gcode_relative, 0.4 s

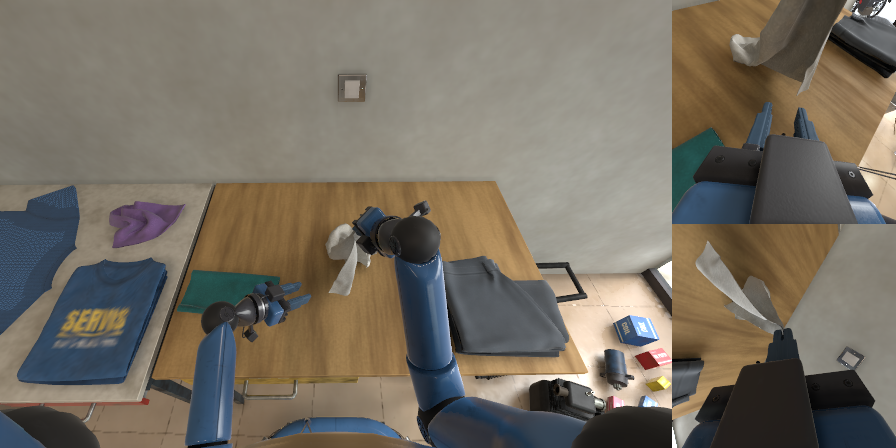R 521 -57 1115, 64 30 -71, 41 65 64, 2. L 458 94 913, 52 -67 -53, -79 -61 1, 34. Base. Head 0 52. Camera 105 0 1656, 62 0 -78, 0 -100 0

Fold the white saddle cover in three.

T1 G91 G1 X0.0 Y0.0 Z0.0 A0.0 B0.0 C0.0 S0.3
